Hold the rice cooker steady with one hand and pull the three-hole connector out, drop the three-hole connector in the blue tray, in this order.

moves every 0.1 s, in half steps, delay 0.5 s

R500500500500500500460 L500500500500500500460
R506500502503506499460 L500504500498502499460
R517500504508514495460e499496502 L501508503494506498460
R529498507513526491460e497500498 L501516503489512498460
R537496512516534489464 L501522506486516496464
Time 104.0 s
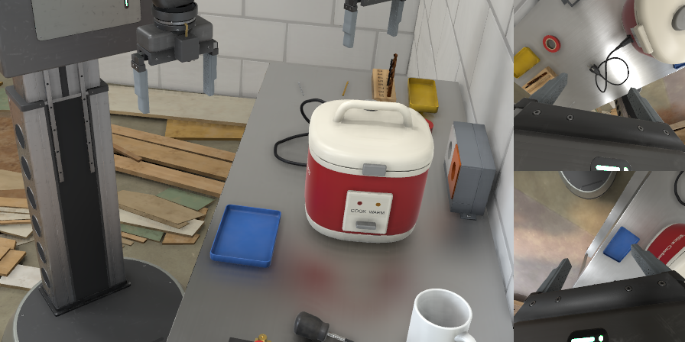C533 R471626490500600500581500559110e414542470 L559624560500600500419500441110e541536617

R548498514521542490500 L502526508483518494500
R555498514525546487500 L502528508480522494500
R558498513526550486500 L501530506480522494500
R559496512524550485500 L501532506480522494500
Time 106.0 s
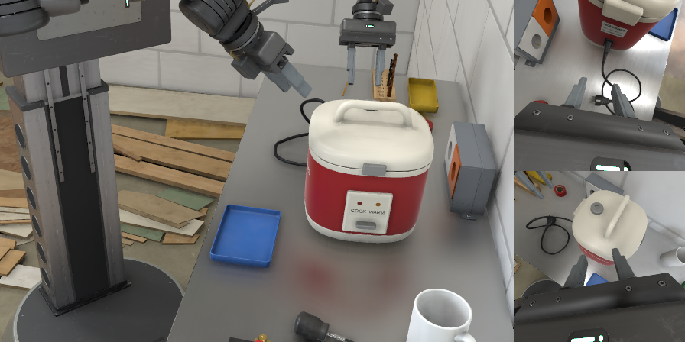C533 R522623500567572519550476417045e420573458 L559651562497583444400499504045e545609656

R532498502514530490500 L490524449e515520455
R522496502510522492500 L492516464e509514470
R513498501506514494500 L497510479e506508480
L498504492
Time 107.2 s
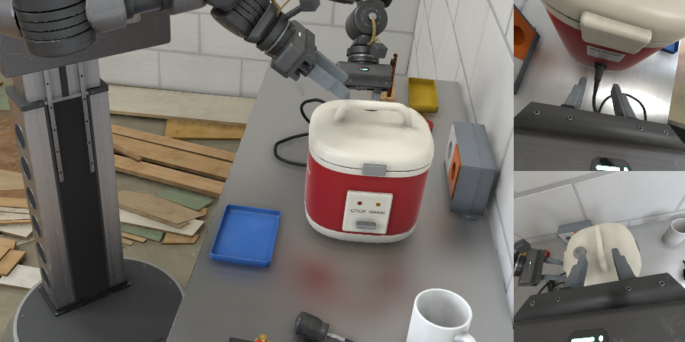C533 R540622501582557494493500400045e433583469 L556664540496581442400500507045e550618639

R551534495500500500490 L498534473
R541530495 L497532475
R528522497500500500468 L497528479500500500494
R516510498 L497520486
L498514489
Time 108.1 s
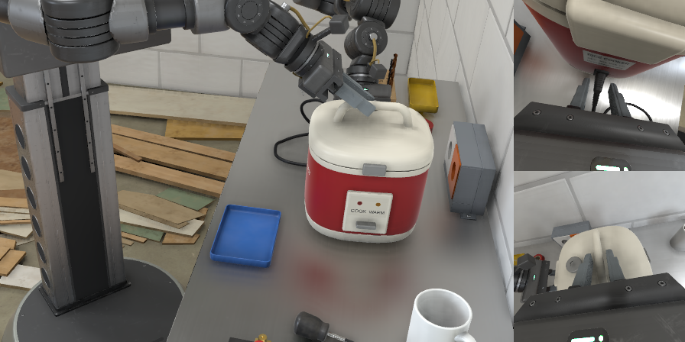C533 R553630500581558494493500400018e439588477 L555672533495581442400499507034e550626633

hold
hold
hold
L497502501500502500500
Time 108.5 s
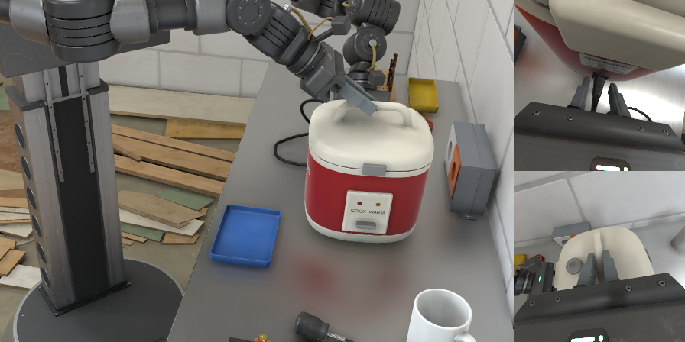C533 R553630500582558494493500400014e440588477 L555674532496581442400500507034e550628631

hold
hold
hold
R502508497 L497502501
R502514494 L499502502
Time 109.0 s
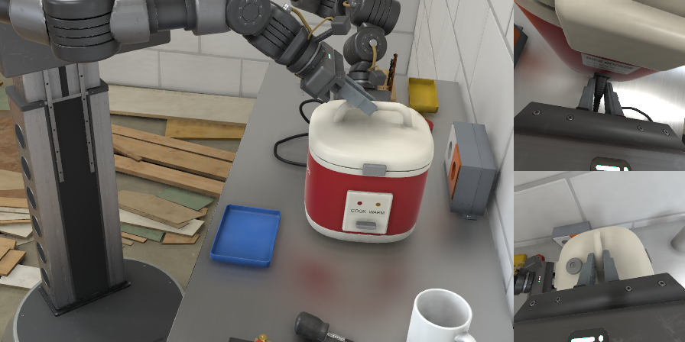C533 R553630500582558495493500400014e440588477 L555674532496581441400500506018e550628631

R503520492 L501502506
R502522489 L501502513
R502524489 L501500517
L502500523
L502500527
L502500530
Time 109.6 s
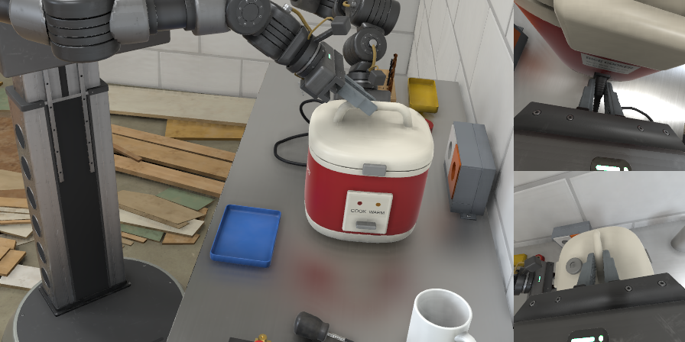C533 R553630500582558495493500400014e440589477 L556674532496581441400500507018e550628631

L503500533
R502524489 L504502524
L504502519
R503524492 L507502519
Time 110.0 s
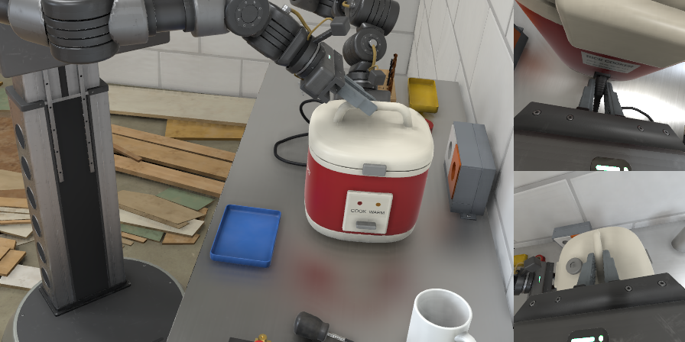C533 R553630500582557495493501400015e439589477 L555674532496580440400500507018e549627633

L504502512
R502524489
R503524492 L504502498
hold
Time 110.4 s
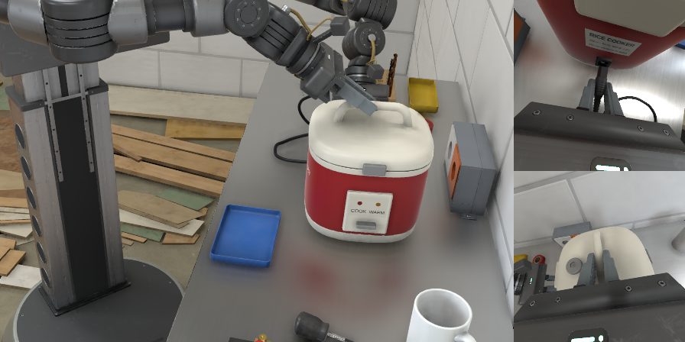C533 R553630500582557495493501400015e439589477 L555674539496581441400500507018e549624638

R501524491
hold
R502524489 L505504496
L506504494
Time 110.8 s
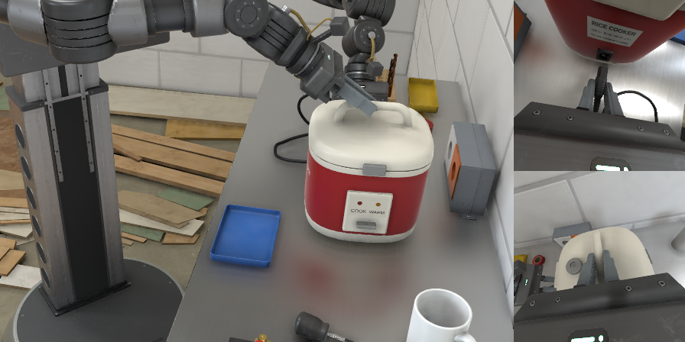C533 R553630500582557495493501400015e439589477 L556674542496581441400500507018e548622641

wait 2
L502504497
hold
R501520491 L498502499502502501500
R500508496 L488498500503508499500
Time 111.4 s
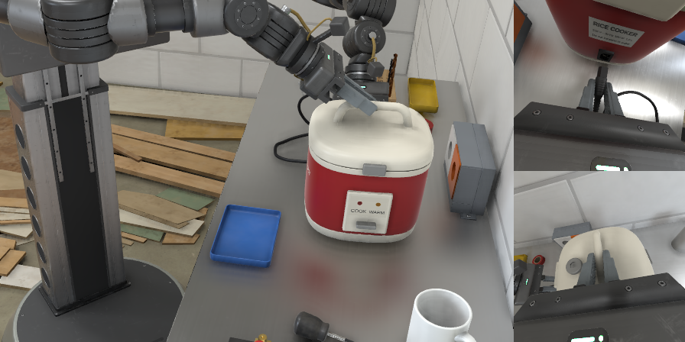C533 R553630500582556495493501400015e439589477 L556674541496581441400500507018e548622641

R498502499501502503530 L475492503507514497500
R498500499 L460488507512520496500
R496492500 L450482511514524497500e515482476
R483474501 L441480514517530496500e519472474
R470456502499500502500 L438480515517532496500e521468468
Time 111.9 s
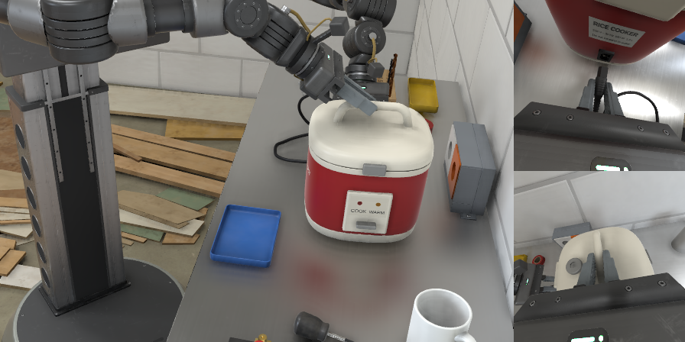C533 R553630500582556495493500400015e439589477 L556674541495581442400500508018e548622641

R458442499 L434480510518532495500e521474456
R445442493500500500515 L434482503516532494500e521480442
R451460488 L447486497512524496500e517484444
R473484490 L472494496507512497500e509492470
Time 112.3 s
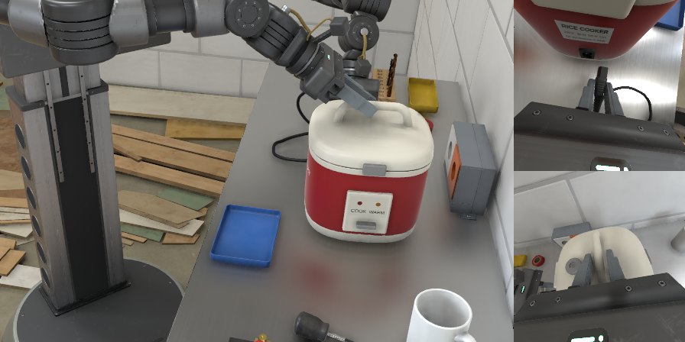C533 R553630499582557494493501400026e439589476 L550672542491584447402501519019e550620638

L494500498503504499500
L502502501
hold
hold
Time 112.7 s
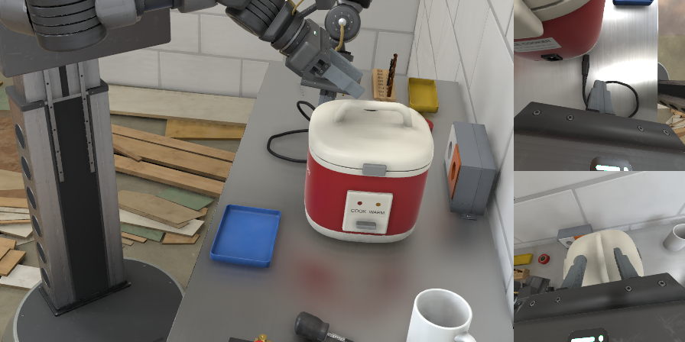C533 R545619500582557494493500400059e434582471 L535668545484591462410502543000e555615629

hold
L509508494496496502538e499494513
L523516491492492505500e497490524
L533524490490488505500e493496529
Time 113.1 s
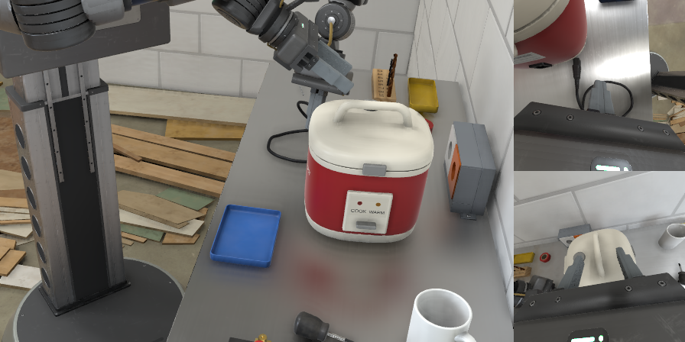C533 R541617498582557494493500400060e432580468 L532667545483592466412501548000e556614625

L536528488487484506500e490502534
L536528485487484506500
L533524486487486506500
L526520488490488505500
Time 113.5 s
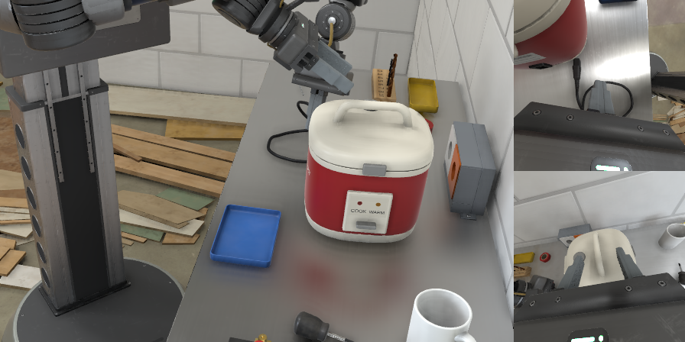C533 R541617498582557494493500400060e432580469 L532668544482592465412501547000e556613626

L520514491493492503500
L510508495494496501500
L503502499497498501500
hold
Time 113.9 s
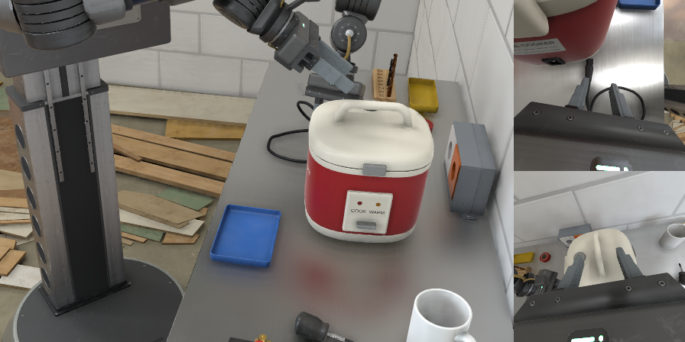C533 R541617498582557494493500400060e432580469 L539673542482589457408501539038e554613632

hold
L498500499
hold
L497500501
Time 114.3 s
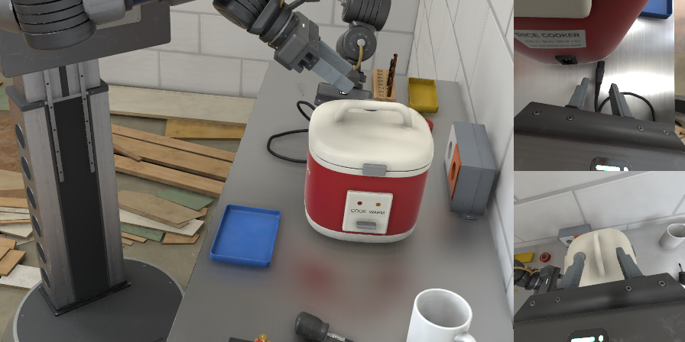C533 R541617498582557494493500400060e432580469 L544677539483585450406500533038e553614635

L494498501
hold
hold
hold
L497514491
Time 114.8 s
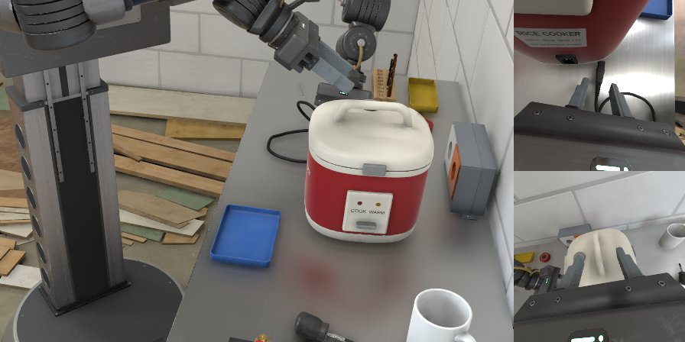C533 R541617498582557494493500400060e432580469 L544676539483585450405500532038e553614635

L491530480500498500500
L489540476500496500500
L491538477501498498495
L493530481501498498500
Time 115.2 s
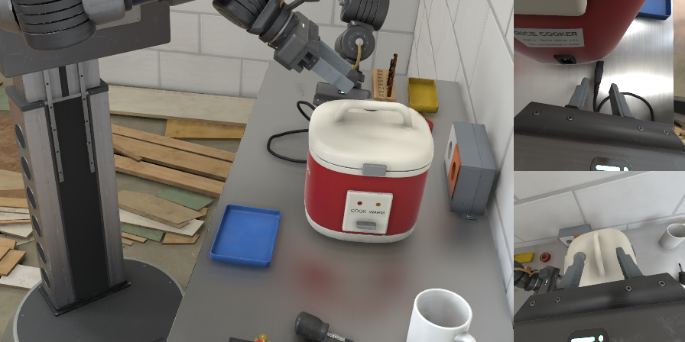C533 R541617498582557494493500400060e432580469 L543676540483585450405500532038e553614635

L494520487
L497510493500500500500
hold
hold
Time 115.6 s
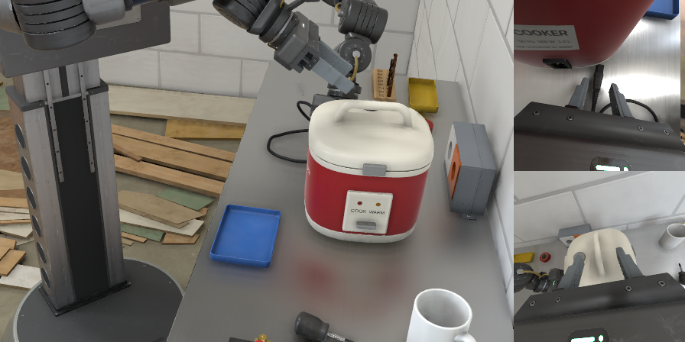C533 R541617498582557494493500400060e432580469 L542681536483585449405500531038e553618632

L500500500500500500467
hold
hold
hold
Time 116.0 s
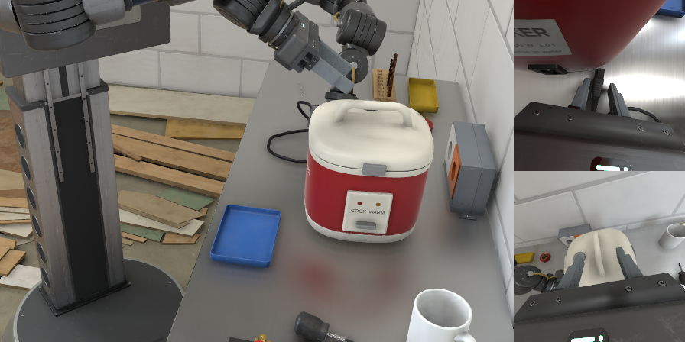C533 R541617498582557494493500400060e432580469 L541686533484585450405500531033e553622629

hold
hold
R482498491 L489490510504504498500
R464498482 L478478519509510497500
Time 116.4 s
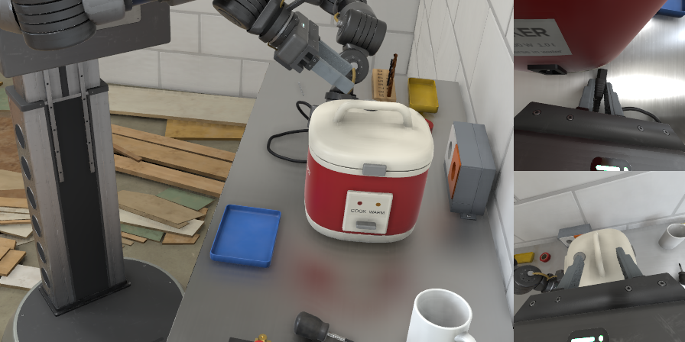C533 R541617498582557494493500400060e432580469 L541686533484585450405500531018e553622629

R444498469 L464464527514518493500
R431498463 L453456532520522491500
R421498456 L444450531521524490500e518466457
R414500452 L442448524523528491500e523454439
R411500450 L438452508521532490500e523450413
R409500449 L432454487519532489500e522434388
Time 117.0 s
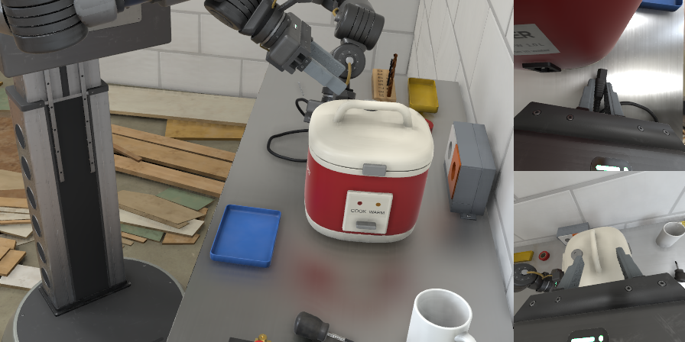C533 R537617496582557494493500400060e429580465 L538683536483587454406501535018e553621629

R409500449 L429456466518534487500e514424367
R408498451 L431458451516534489500e501418351
R410500452 L437466438514530490500
R410500452 L448472429511526490500e472414366
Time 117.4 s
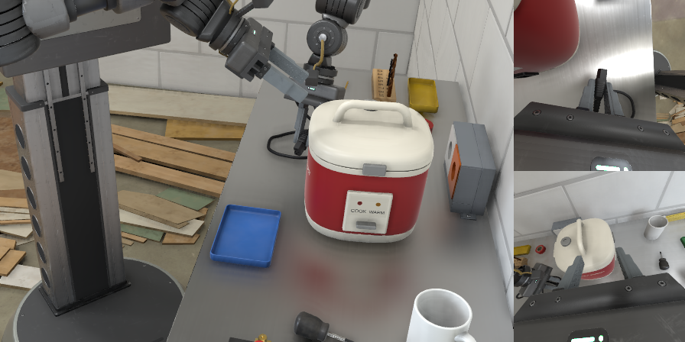C533 R520617487582557494493500400060e416581454 L527673542483594470415501552018e557614621

R412500453 L459478419508522491500e461406375
R410498452 L473480409507518493500e453408389
R410498452 L480488402506514494500e448424400
R411502450 L489496398503510495500e440432409
